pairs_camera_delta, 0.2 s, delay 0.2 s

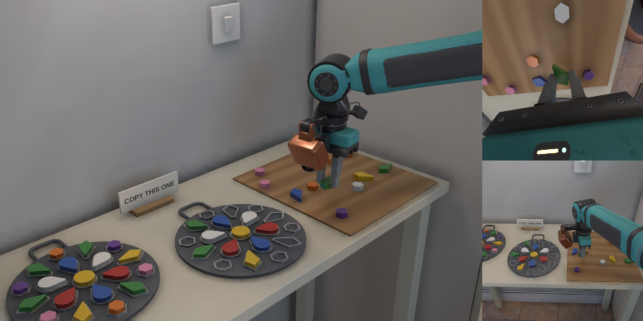R 186 40 1177, 2 90 43, 75 27 -60, 25. Camera 597, -2 -91 -42

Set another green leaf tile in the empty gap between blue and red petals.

position x=-52 y=+39 z=-79 rotation rx=-1.4 ry=-43.3 rz=-19.8 grip=-25
